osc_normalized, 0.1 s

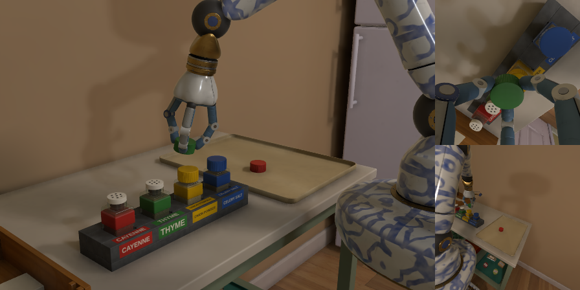R 468 289 166, 18 11 -98, -98 -11 -19, 38, tips 0 -27 146, 22 13 146, -24 14 146. Base. Camera -204 930 444, 64 -71 -29, -74 -67 0

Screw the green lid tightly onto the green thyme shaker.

[-0.015, 0.142, -0.009, -0.077, 0.056, 0.187, 0.67, 0.000, 0.000, 0.000, 0.000, 0.000, 0.000, 0.000, 0.000, 0.000, 0.000, 0.000, 0.000]
